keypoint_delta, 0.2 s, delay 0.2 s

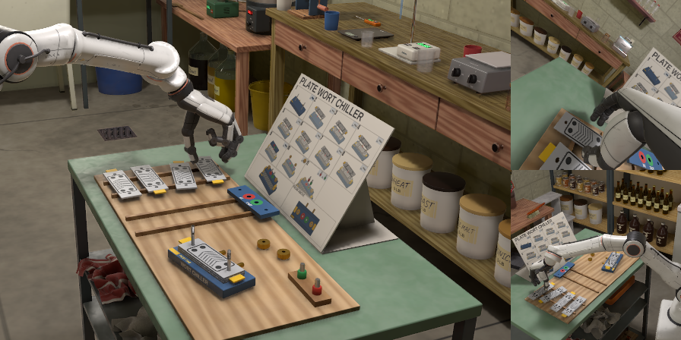R -99 742 1797, -1 100 -1, 94 1 33, 58, tips 22 27 177, 34 106 178, 9 106 178, -14 58 94, -31 56 84. Base. Camera 806, 1 40 92, 100 -3 0

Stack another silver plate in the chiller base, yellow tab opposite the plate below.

R502520501505500500496500498t500500500i500500500m500500500r500500500l500500500 B500500500
